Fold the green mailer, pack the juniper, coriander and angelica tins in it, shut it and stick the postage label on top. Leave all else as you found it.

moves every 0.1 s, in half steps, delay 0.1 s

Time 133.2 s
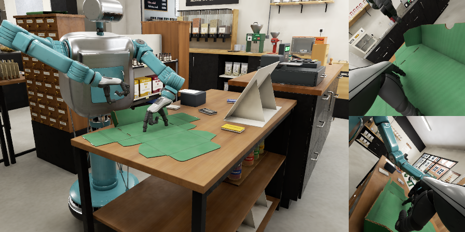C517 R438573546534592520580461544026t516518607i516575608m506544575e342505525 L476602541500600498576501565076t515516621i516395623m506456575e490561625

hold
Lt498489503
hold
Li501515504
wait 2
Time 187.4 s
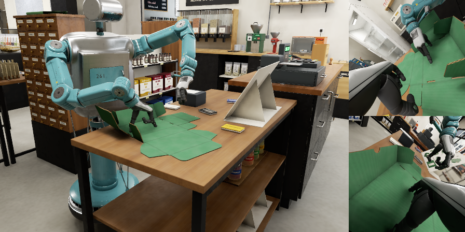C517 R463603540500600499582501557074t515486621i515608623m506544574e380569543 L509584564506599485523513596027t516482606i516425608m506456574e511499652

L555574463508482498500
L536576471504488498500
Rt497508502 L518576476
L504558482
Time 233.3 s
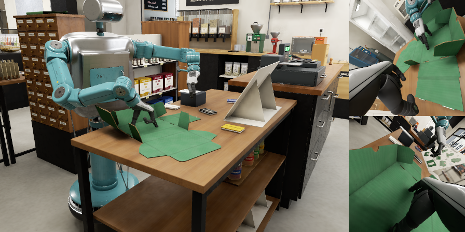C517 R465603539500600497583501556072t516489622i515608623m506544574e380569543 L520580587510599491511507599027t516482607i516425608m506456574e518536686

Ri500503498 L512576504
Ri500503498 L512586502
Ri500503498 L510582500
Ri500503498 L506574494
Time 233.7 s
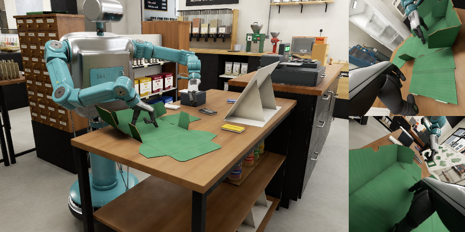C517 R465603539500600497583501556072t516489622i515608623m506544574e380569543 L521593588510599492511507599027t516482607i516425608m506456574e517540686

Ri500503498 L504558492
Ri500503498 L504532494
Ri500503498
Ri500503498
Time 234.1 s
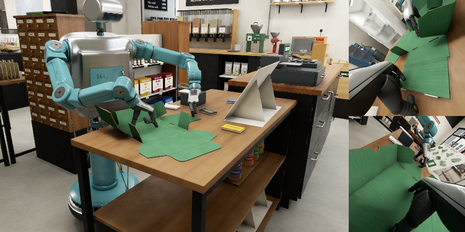C517 R465603539500600497583501556072t516489622i515608623m506544574e380569543 L522604587510599492511507599027t516482607i516425608m506456574e516545685

Ri500503498
Ri500503498
Ri500503498
Ri500503498
Ri500503498
Ri500503498
Ri500503498
Ri500503498 L502504496
Ri500503498 L500510494
Ri500503498 L496516492
Ri500503498 L494514490
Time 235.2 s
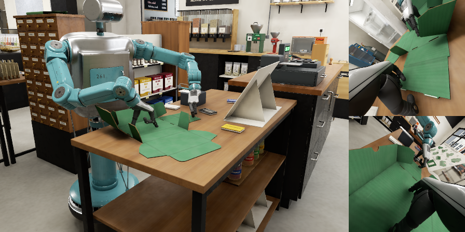C517 R465603539500600497583501556072t516489622i515608623m506544574e380569543 L522605587510599492511507599027t516482607i516425608m506456574e516545684

Ri500503498 L494508490
Ri500503498 L494504492
Ri500503498 L494504492i500499500
Ri500503498 L496502492
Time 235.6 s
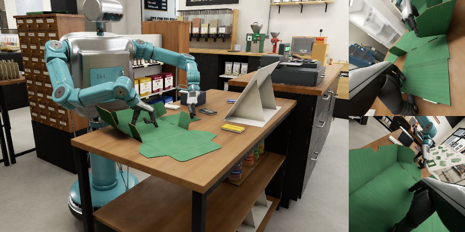C517 R465603539500600497583501556072t516489622i515608623m506544574e380569543 L520606585510599492511507599027t516482607i516425607m506456574e516546683

Ri500503498 L498498492500502502500
Ri500503498 L498490494t502499499
Ri500503498 L498482494
Ri500503498 L496476490t503498499
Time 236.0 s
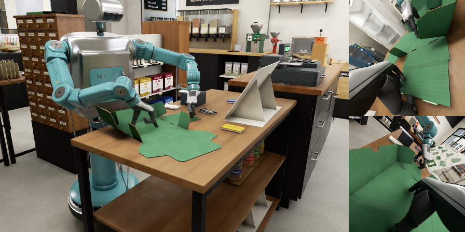C517 R465603539500600497583501556072t516489622i515608623m506544574e380569543 L520605585509599492512507599028t515483607i516425607m506456574e516546683

Ri500503498 L492472488t503498499
Ri500503498 L488466484
Ri500503498 L484466482t504497498e504484490
Ri500503498 L480468478t505497498
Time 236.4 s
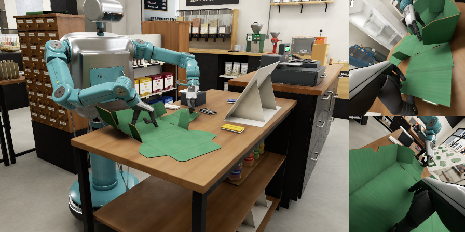C517 R465603539500600497583501556072t516488622i515607623m506544574e380569543 L519598584509599492512507599028t514483607i516425607m506456574e517544683

Ri500503498 L474468474
Ri500503498 L468474469
Ri500503498 L470480470t505498499
L492490488t505498499
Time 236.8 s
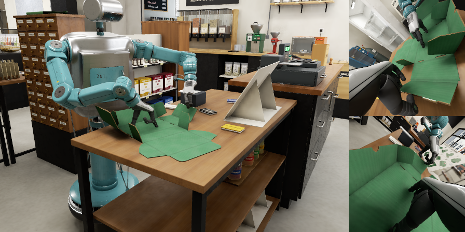C517 R465603539500600497583501556072t516488622i515607623m506544574e380569543 L514591581509599492512507599026t516481606i516425607m506456574e517541680

L522504510
R494542500 L540530527t502500500
Ri500503498 L544552531t498501501
L534568523t497502501
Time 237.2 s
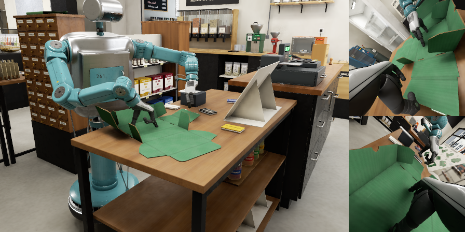C517 R465603539500600497583501556072t516489622i515607623m506544574e380569543 L518593584509599492512507599025t520480605i516425607m506456574e517541682

L520570510t497501501
L502554498
L490530488
L482512482
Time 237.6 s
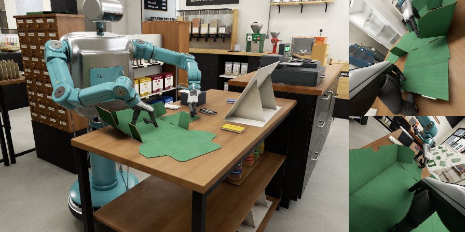C517 R465603539500600497583501556072t516489622i515608623m506544574e380569543 L521604586509599492512507599026t517481606i516425607m506456574e516545684

L478504478
L476490476502500510500t501500500
Ri501504498 L474474474502502522500t504498499
L467456467500506520500e506486478
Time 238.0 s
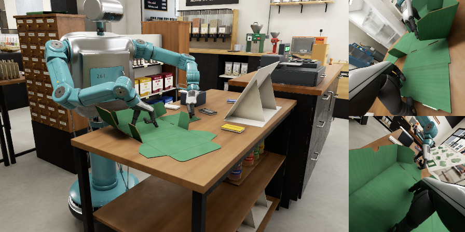C517 R465603539500600497583501556072t516488622i515607623m506544574e380569543 L518604584506600493511506599030t510485608i516425607m506456574e516546682

L459444461496508510500t509495497e506482478
L449440457494514506500t510493496
Ri501506497 L441442455492520506500
L435452453488526506500t510494497
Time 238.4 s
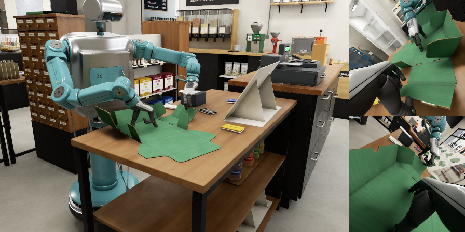C517 R464603539501600497583501556073t515487621i515606623m506544574e380569543 L511591579498599490519510598027t512482606i516425607m506456574e517543678

R498540504 L441456455484528506500t508498498
Ri501506497 L443452459480530508500t506499499
L437458455480532510500t506499499m500501499
Ri502506497 L435468453482532510500t503500500
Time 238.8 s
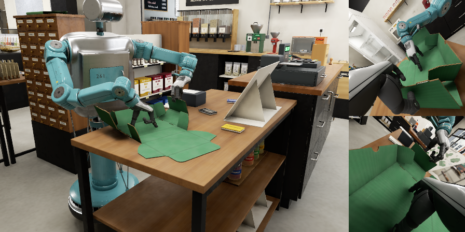C517 R464603538501600498583501556073t516487621i515607623m506544574e380569543 L498581570492598480538522590024t521478604i516425607m506456574e517543672

Ri502507497 L435474453484532512500t500501500
L437486455484532512500t499502501e489520450
L439500455484530512500t499503501
L443512457486522512500t497503501
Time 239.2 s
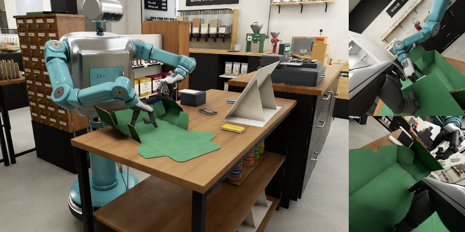C517 R464603538501600497583501556073t516487621i515607623m506544574e380569543 L485576562480594473554534577024t521479605i516425607m506456574e515547662

R498540504504500502500 L453516463490516510500t496502501
Ri502507496 L494492492498506502500
L540464523508496494500t497501501
R498540506 L559452537512490490500
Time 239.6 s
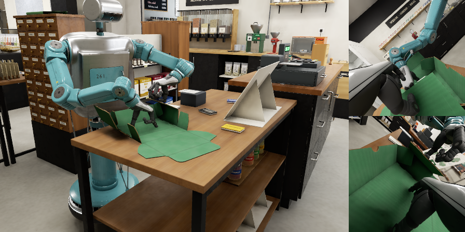C517 R464603538500600498583501556073t516487621i515607623m506544574e380569543 L477575557473591470561541568027t518482606i516425607m506456574e513551655

L555460535512490490500
L552468531512490492500t499500500e516458528
Ri501506497 L548470529512492492500
L534480521508494494500
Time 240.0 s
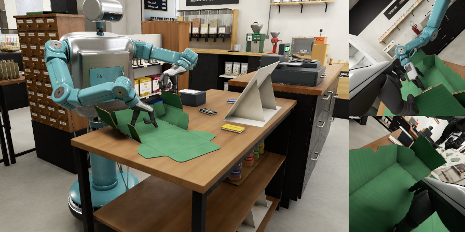C517 R464603538500600498583501556073t516487621i515608623m506544574e380569543 L489567565481595476558530575027t516482607i516425607m506456574e517542662

Lt501499500
hold
hold
hold
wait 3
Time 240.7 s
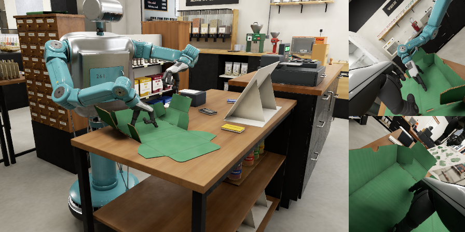C517 R464603538500600498583501556073t516487621i515607623m506544574e380569543 L491565567483596478557528577026t516481607i516425607m506456574e517539664

Ri502505497
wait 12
Ri501505497
Ri501505497
Ri501505497
hold
Ri502505497
Ri502505497
Ri502504498
Ri501504498
hold
Ri501505497
hold
hold
hold
hold
hold
Ri502505497
Ri502505497
Ri502505497
Ri502505497
Rt502505501
hold
hold
hold
hold
hold
hold
hold
hold
hold
Lt500501501i500499502
Lt501505508i499493510
Lt502514515i498482516
Lt498524515i499477513
Lt498524508i501483506
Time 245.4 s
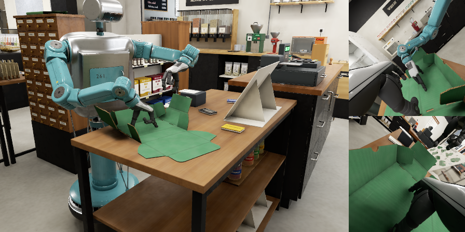C517 R464603538500600498583501556073t516487621i515607623m506544574e380569543 L491565567483596478557528577037t517487615i515415619m506456574e517539664

Lt500515501
Lt500506499i501495499
Lt499503499i500497499
Ri501505497
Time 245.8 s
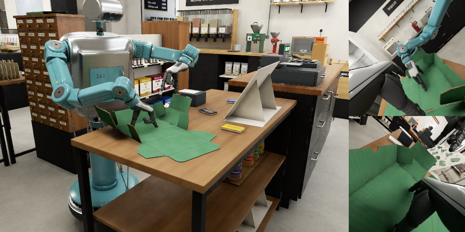C517 R464603538500600498583501556073t516487621i515607623m506544574e380569543 L491565567483596478557528577070t516511623i516396624m506456574e517539664

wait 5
Ri502505497
L506504492502502498500t500492502i499508502
L520508472506508486500t500486502i499514502
L533512453510512474500t500484501i500516501
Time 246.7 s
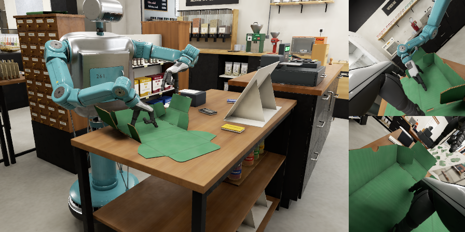C517 R464603538500600498583501556073t516487621i515607623m506544574e380569543 L492565566485597479559526577066t515508624i515399625m506456574e517539663

L539514441515514466500t500489500i500511500
L541516441515514466500t500491499i500509499
L541514443515516466500t500489500i500511500
L541516443515514466500t500488500i500512500
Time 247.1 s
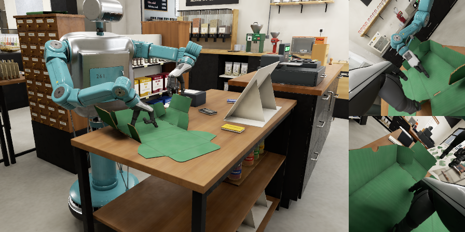C517 R464603538500600498583501556073t516487621i515607623m506544574e380569543 L500568555505599489570505571042t515492624i515416625m506456574e514535647

L537520447513514468500t500489500i500512500
L533528455510512472500t500491500i500512500
L522542470506508482500t500491500i500505500
L514556482502504490500t500491500i500505500
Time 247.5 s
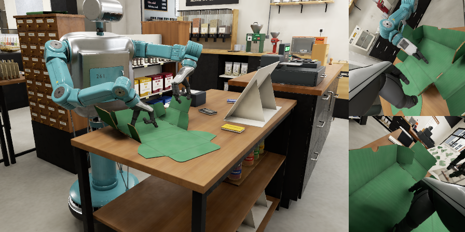C517 R464603538500600498583501556073t516487621i515607623m506544574e380569543 L507572546525597496575484564021t515479625i515431626m506456574e506530631

L508566492t500498499i500506499e496522496
L504568496500500498500t501490497i502516496m500500498
L502570498t500499500i500501500m500500501
L502566498t501492499i501505499m500500499
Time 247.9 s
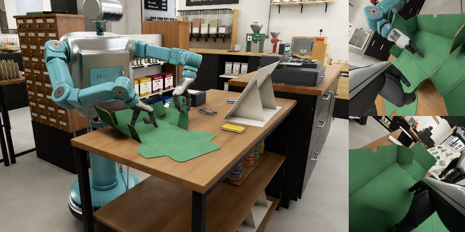C517 R464603538500600498583501556073t516487621i515607623m506544574e380569543 L508584545527596496575481563007t516470623i516442623m506456573e504534628

L504542498t499503502i499494502m500500501
Lt500499500i500501500
Lt499503501i499495501m500500501
Lt500497500i500501500
Lt500496500i500503500
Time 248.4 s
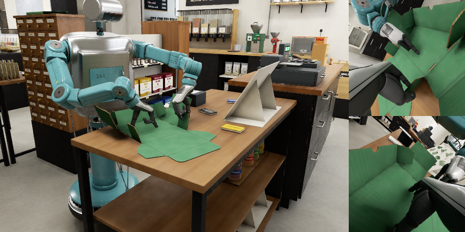C517 R464603538500600498583501556073t516487621i515607623m506544574e380569543 L509591545528596496575481563008t515470624i516438625m506456574e503538628

Lt500495500i500503500
Lt500496500i500503500
Lt499496500i500503500
Lt499496500i500504500
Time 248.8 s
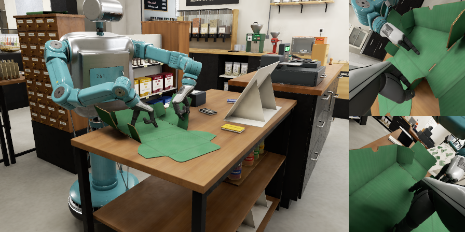C517 R464603538500600498583501556073t516487621i515607623m506544574e380569543 L509591545528596496575481563002t516465624i516441625m506456574e503538628

Lt500496500
Lt500496500i500504500
Lt501495498i501506498
Lt502485494i503516493m500500497
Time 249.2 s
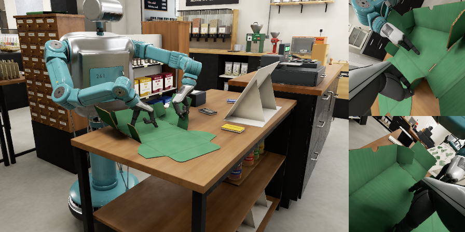C517 R464603538500600498583501556073t516487621i515607623m506544574e380569543 L508591545527596496575481563000t515462625i516443626m506456574e503538628

Lt503476488i505525487
Lt503476488i505525487m500500497
Li505525487m500500497
Lt503477489m500500497
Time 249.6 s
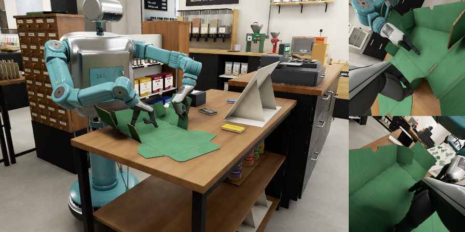C517 R464603538500600498583501556073t516487621i515608623m506544574e380569543 L508591544527596496575482563000t515459623i516445625m506456571e503538628

Lm500500497
Lm500500497
hold
Li505525487m500500497
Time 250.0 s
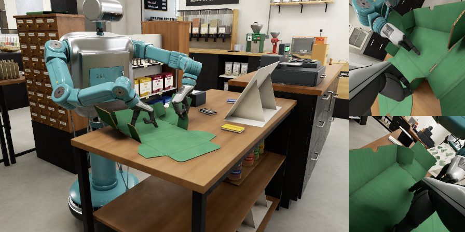C517 R464603538500600498583501556073t516487621i515607623m506544574e380569543 L508591544527596495576482563000t516459623i516445625m506456567e503538628

Ri502505497
Ri502505497 Lm500500497
Ri502505497
Ri501505497
Ri501505497
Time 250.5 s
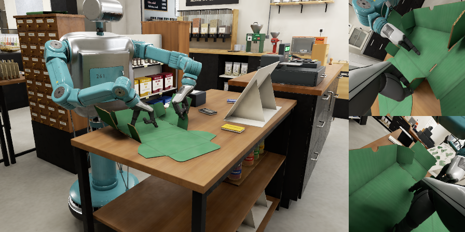C517 R464603538500600498583501556073t516487621i515607623m506544574e380569543 L508591544527596495576482563000t516459623i516445625m506456563e503538628

Ri501505497
Ri502504498
Ri502504498
Ri502505498
hold
L504500502
L500492506
L494484510
Ri501504498 L490480512t502478490i505526487m500499499
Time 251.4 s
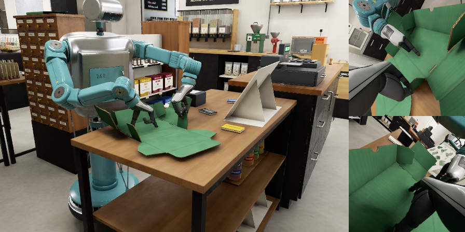C517 R464603538500600498583501556073t516487621i515608623m506544574e380569543 L508590545527596495576482563000t516459623i516445625m506456563e504538629

L486480514
L482480516
L478476520
Ri499502498 L474484522
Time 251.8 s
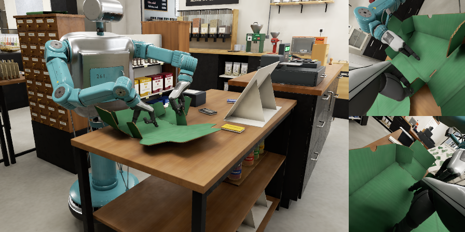C517 R465603539500600498583501556073t516488622i517609623m506544574e380569543 L504587549528596496575481563000t516459623i517447625m506455562e507537633

Ri498502498 L472492522
L472502522e514498522
Ri497502498 L472508522e512500522
Ri496501498 L472514524e510506520
